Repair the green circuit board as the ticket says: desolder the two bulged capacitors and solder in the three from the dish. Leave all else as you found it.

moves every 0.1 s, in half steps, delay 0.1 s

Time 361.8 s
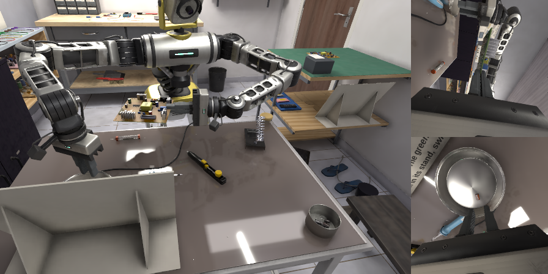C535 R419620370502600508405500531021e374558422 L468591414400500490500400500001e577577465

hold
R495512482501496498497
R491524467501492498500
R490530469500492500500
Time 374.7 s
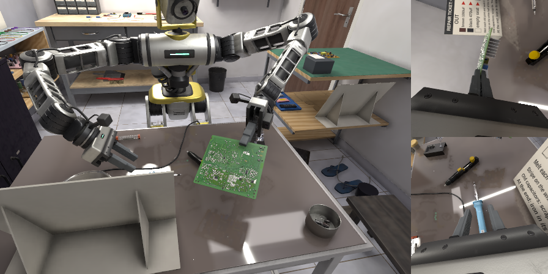C535 R450616375570571508511500401037e370566429 L526596373456534417515594531001e584542472

L567512485498500499500
L544534492
L520550496
L507554499
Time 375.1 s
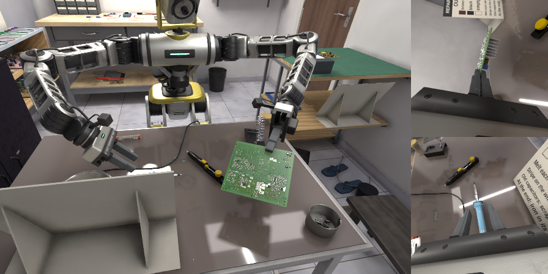C535 R450616375570571508511500401037e370566429 L541599370456534417516594530001e592557478

L500536500
hold
L500498500
hold
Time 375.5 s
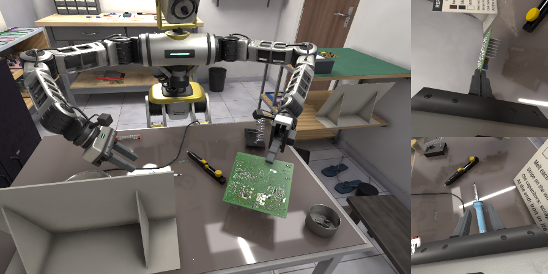C535 R450616375570571508511500401037e370565429 L542607369456534417516594530001e593564478

hold
L497522501
L497546501
L499550502
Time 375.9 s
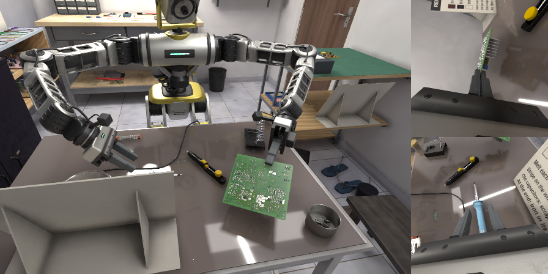C535 R450616375570571508511500401037e370565429 L542611370456534417516594530001e593566478

L500536500
L500526500
L500522500500500500510
L499516502500500500509
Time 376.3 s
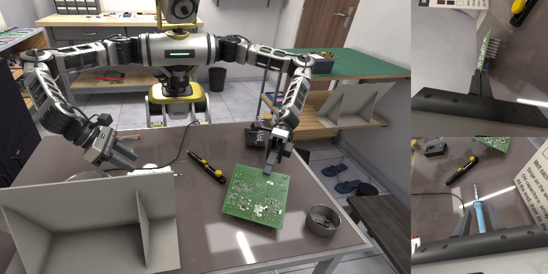C535 R450616375570571508511500401037e370565429 L542619369456534417516594530001e592575478

L498512504500500500511
L501512503
L501512503500500500509
L501514503
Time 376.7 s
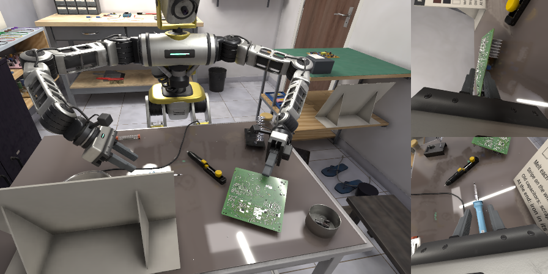C535 R450616375570571508511500401037e370565429 L542622370456534417516594530030e592578478

L501512503500500500510
L501512503
L501512503500500500510
L501514503
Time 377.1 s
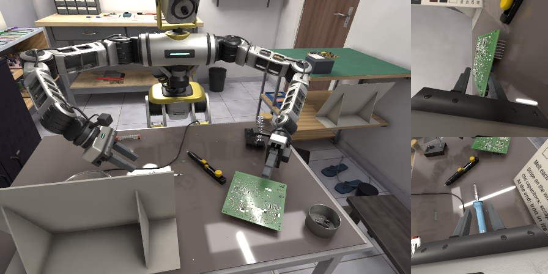C535 R450616375570571508511500401037e370566429 L542625370456534417516594530050e592581479

L501512503
L501506503
L501502503
L507500514
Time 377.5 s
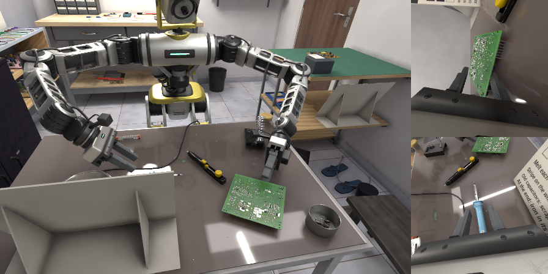C535 R450616375570571508511500401037e370566429 L543627371456534417516594530050e592584480

L512500526
L517500530
L513500528
L508500517
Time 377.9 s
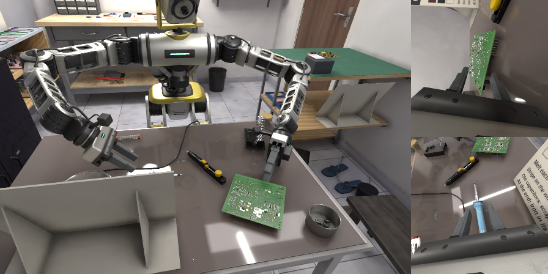C535 R450616375570571508511500401037e370566429 L545627376457534417516594531050e594584485

L502500505
hold
hold
L500464500
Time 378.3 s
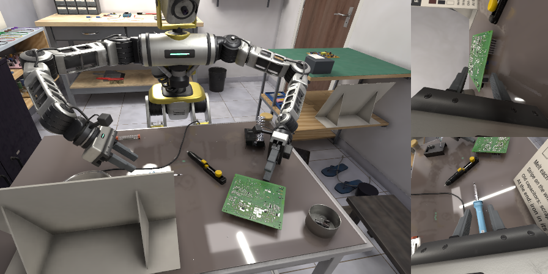C535 R450616375570571508511500401037e370566429 L546627378456534417516594530050e594584487

L498430499
L495424502502500501500
L489440506504500502500
L479452508505500503500
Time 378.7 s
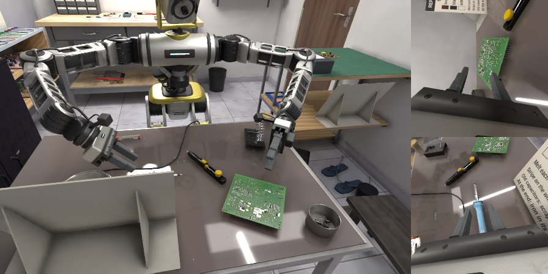C535 R450616375570571508511500401037e370565429 L545614378456535417515594531050e596572486

L462472515512500503500
L452488522516498503500
L447496524518498504500e471418469
L441502527520498505500e470436470
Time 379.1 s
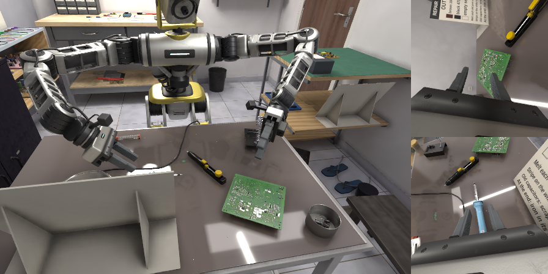C535 R450616375570571508511500401037e370566429 L536608382456541420512591540050e593552482

L435508531522498506500e472452471
L426508536523498507500e468458469
L412510542528496506500e457454460
L398512547532496508500
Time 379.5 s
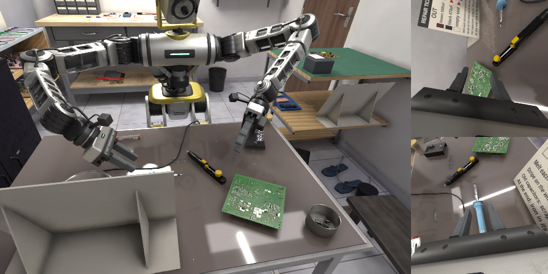C535 R450616375570571508511500401037e370566429 L521609390455552427508583555050e586541475

L393512549533496509500
L394512547533496509500
L395510550533494509500
L395510550534494507497
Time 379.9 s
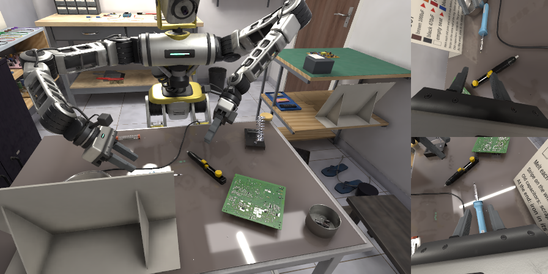C535 R450616375570571508511500401037e370565429 L498612401454566441501567574050e570528464

L395510550533494505500
L395510550533492505496
L395508550531490504500
L395508550532490502497
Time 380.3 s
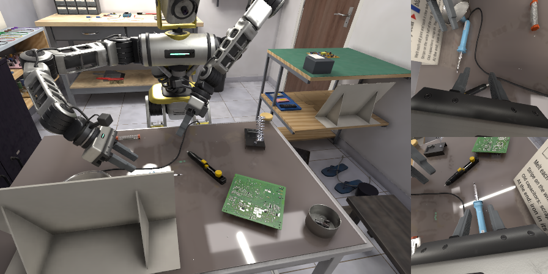C535 R450616375570571508511500401037e370565429 L475614412455578457494546589043e545517457

L396510553532492502500
L410508546528492502500
L451504525515496501500
L486500507504500500500
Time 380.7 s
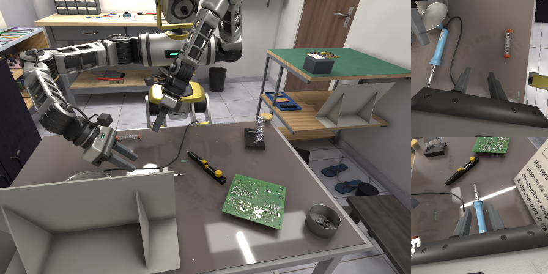C535 R450616375570571508511500401037e370565429 L454616423457586471487526596040e513510462

hold
hold
hold
Le506502496
hold
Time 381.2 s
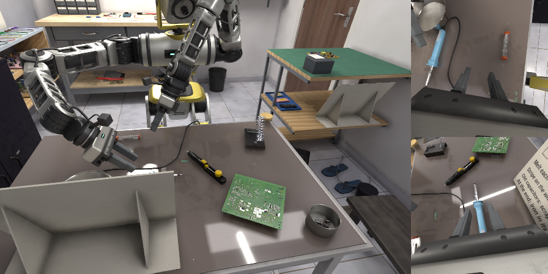C535 R450616375570571508511500401037e370565429 L454616423457586472487525596040e510509464

hold
Le504502497
Le505502498
Le505502498
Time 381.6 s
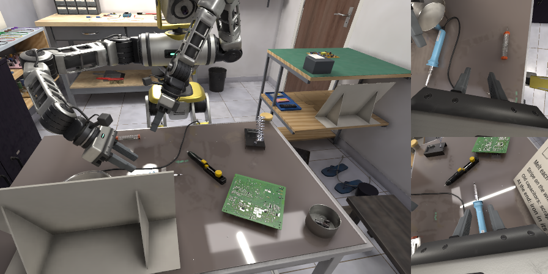C535 R450616375570571508511500401037e370565429 L454616423457586472487525596040e510510463

Le505502498
Le506502496
Le506502496
Le506504496
Le509504495
Le509504495
Le510504493
Le512504493
Le513506491
L500500500500500500496e516506490
L472502513509496500500e524520472
L428506535522492499496e525544447
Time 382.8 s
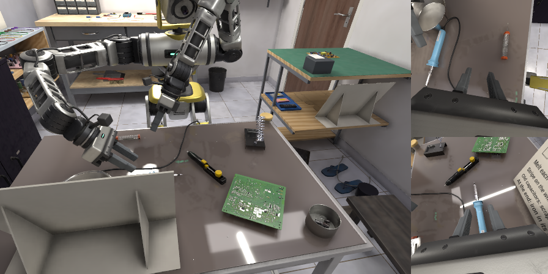C535 R450616375570571508511500401037e370565429 L454616423456585472487525596036e510510463

L392512562538490498500e511564430
L364518588555490495500e486580425
L377516593557494496500
L420508573
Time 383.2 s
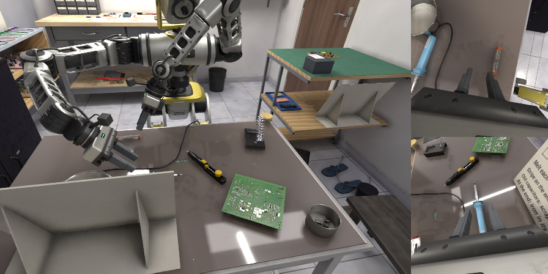C535 R450616375570571508511500401037e370565429 L437618428459589481479512597032e511517455

hold
hold
hold
hold
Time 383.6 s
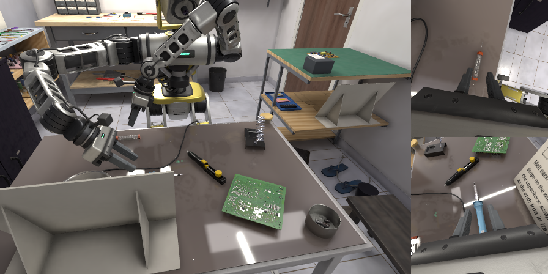C535 R450616375570571508511500401037e370566429 L431618435459591492480500598032e509523451

hold
L501500498
hold
L501500498
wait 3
Le513514486
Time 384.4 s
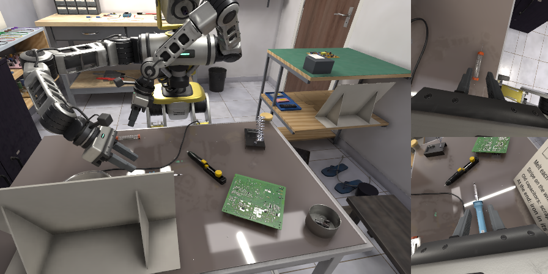C535 R450616375570571508511500401037e370566429 L431618434459591492480500598032e509523451

Le525528474
Le531536471
Le532542469
Le532548469
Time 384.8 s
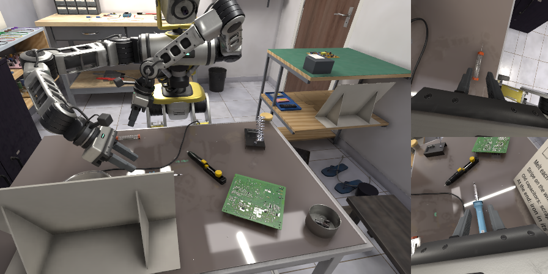C535 R450616375570571508511500401037e370566429 L431618434459591492480500598032e513528446

Le530554470
Le529560472
Le528564473
Le524570476
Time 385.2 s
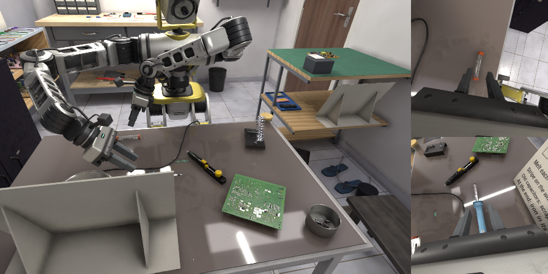C535 R450616375570571508511500401037e370566429 L431618434459591492480500598032e520540439

Le520572481
R502502501 L498504499e511572485
R510524507 L487524494e493560490
R521552512 L474550490e474548494
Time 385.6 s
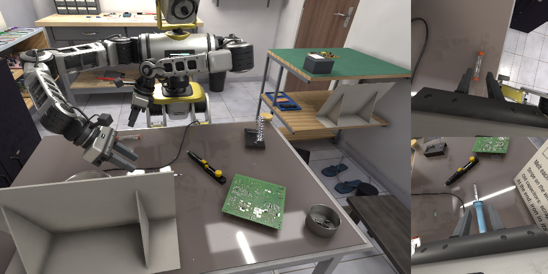C535 R450616375570571508511500401037e370566429 L430619434459591492480500598032e525556435

R521562512 L475558493
R514554509 L486550498
R506546505499500502500 L494542499
R502540501 L498536499
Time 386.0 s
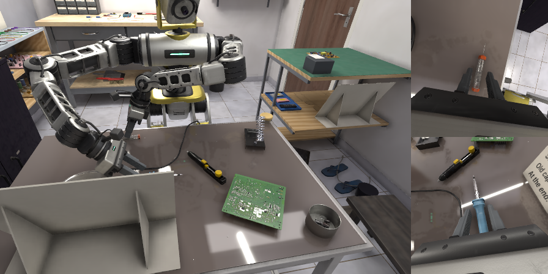C535 R454629378570571508512500401037e372570428 L426630433459591492480500598032e520565434

R500526500 L500522500499498502500
L500508500
L500502500500500500500
L500500500
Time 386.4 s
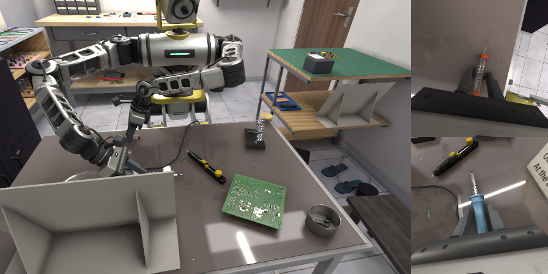C535 R454633378570571508511500401037e373573427 L426634433458590491479500598032e519567434

hold
R500502500501500498462 L500498500500500500468
hold
hold
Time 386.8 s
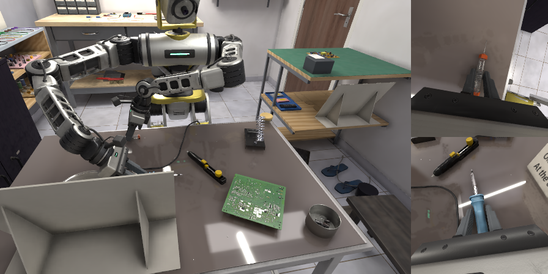C535 R454633378570571508512500401029e373573427 L426634433458590491479500598018e519567434

hold
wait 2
L504476500
L512452499
L522444495500498500500
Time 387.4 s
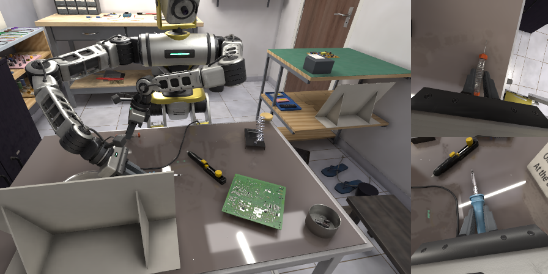C535 R454633378570571508511500401019e373573427 L426632433458590491479500598018e520566434

L534450494500494500500
L560460486500488500500
L584468482501484498500e577468510
L595472481501482498500
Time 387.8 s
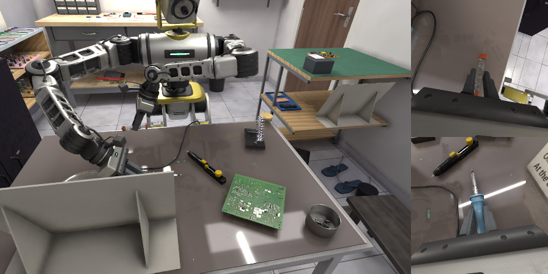C535 R454633378570571508511500401019e373573427 L437620430459590488473501596018e529560434

L596474479500482500500
L596474479500482500500
L598474480501482498500
L598472480501480498500
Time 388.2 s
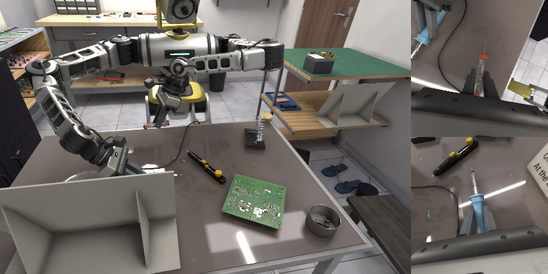C535 R454633378570571508511500401019e373573427 L459614426461590482460501591018e549555439

L596472479500480500500e579482548
L596474479500482500500
L589476480501484498500
L554484488503490499500
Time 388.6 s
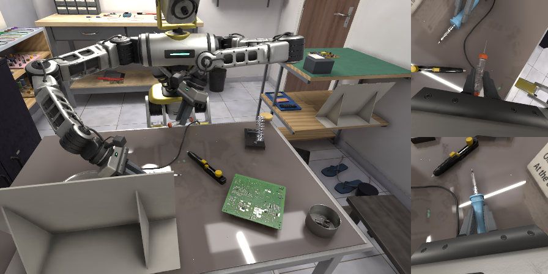C535 R454633378570571508511500401019e373573427 L480608421464590477447500585018e568552449

L518494495500496500500
hold
hold
hold
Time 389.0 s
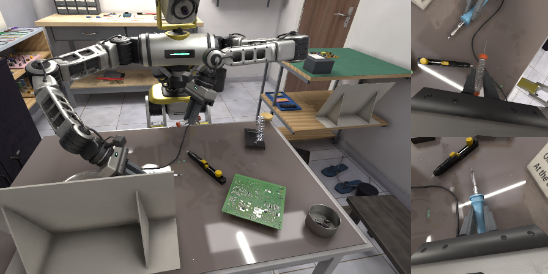C535 R454633378570571508511500401019e373573427 L485607420465590476444500583018e573552454

hold
L497488468492488507500
L496476434484478515500
L496472423481476517500
L497470426480476519500
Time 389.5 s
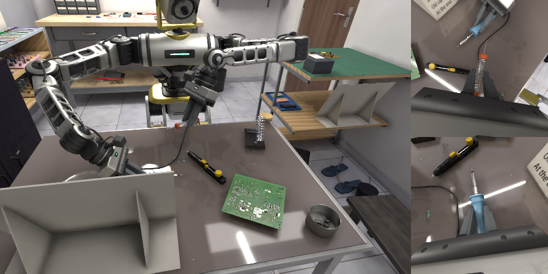C535 R454633378570571508511500401019e373573427 L484603410462586465436502576018e573552454

L501466428482476520500e502502501
L504464429482478520500e500502500
L506460430479478521500e502506501
L507456428479478521500
